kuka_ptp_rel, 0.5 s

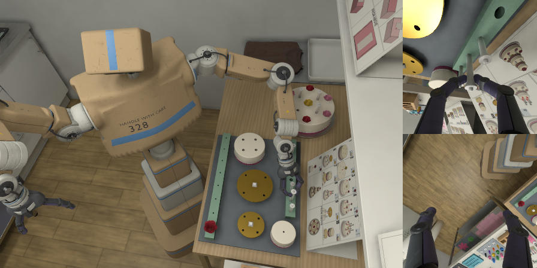R joints -7 146 16 102 -76 54 31, 307 -433 486, 0 0 -100, 0 100 0, 126, tips 0 -74 146, 0 74 147. L joints 71 55 -99 87 -33 -20 14, 509 377 109, 52 -8 -85, 15 99 0, 8, tips 0 14 146, 0 -11 146. Torso joints 575. Base. Camera 863 -104 1322, -55 20 -81, 48 87 -11

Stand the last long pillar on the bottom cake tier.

R: PTP_REL {A1 0.05, A2 -0.02, A3 0.00, A4 0.05, A5 -0.01, A6 -0.01, A7 0.02}
L: PTP_REL {A1 7.62, A2 4.55, A3 4.33, A4 8.46, A5 -12.72, A6 -0.96, A7 6.84}
L: GRIP(0.0)
